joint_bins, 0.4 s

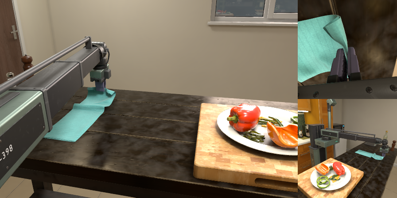R joints -11 239 233 2 -83 -80, 929 169 51, 11 6 -99, 99 1 11, 6. Torso joints 703. Base. Camera -111 -317 453, 90 22 -38, 24 -97 -1

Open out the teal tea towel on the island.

128 128 128 121 162 129 15 128 128 128 128
